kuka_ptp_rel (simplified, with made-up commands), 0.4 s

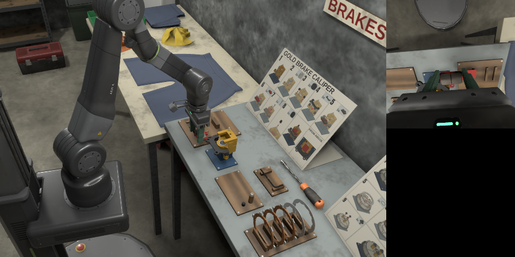R joints -28 32 103 0 45 17, 450 132 100, 0 1 -100, -18 98 1, 55. Torso joints 490. Base. Camera 196 -799 970, 19 73 -66, 97 -23 2

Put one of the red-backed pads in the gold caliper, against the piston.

PTP_REL {A1 7.53, A2 0.21, A3 -0.13, A4 0.05, A5 -0.07, A6 -7.56}
GRIP(44.8)
